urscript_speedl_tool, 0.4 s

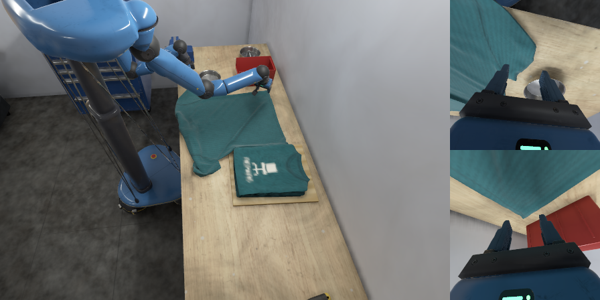R 265 1022 1199, 21 87 45, -91 0 42, 58. L -182 1009 1251, 17 98 2, -13 0 99, 64. Base. Camera 1991, 2 81 58, 100 -3 0

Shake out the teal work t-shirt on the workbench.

speedl(in_tool([-0.021, 0.001, 0.033, 0.08, 0.01, 0.13]), a=5) # right
rq_move(106) # right
speedl(in_tool([0.007, 0.007, 0.028, 0.00, 0.08, 0.02]), a=5) # left
rq_move(92) # left
set_base([0.000, 0.000, 0.000])
